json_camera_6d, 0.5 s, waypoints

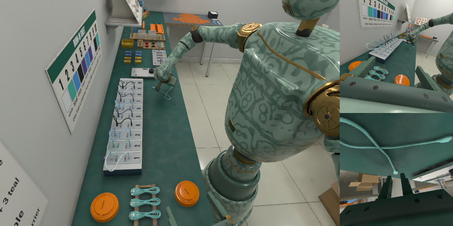R 9 -193 1242, 26 15 95, -88 -38 30, 23. L 54 238 479, -38 -48 79, 93 -18 33, 110. Base. Camera 717, 9 -74 -66
{"right": {"position": [0.009, -0.193, 1.242], "rotation": [-0.407, 0.913, -0.027, -0.875, -0.381, 0.298], "gripper": 0.023}, "left": {"position": [0.054, 0.238, 0.479], "rotation": [0.018, -0.861, -0.508, 0.926, -0.177, 0.333], "gripper": 0.110}, "base": [0.000, 0.000, 0.000]}

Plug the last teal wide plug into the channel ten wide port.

{"right": {"position": [0.019, -0.187, 1.271], "rotation": [-0.412, 0.910, -0.032, -0.871, -0.384, 0.307], "gripper": 0.023}, "left": {"position": [0.054, 0.238, 0.479], "rotation": [0.018, -0.861, -0.508, 0.926, -0.177, 0.333], "gripper": 0.110}, "base": [0.000, 0.000, 0.000]}
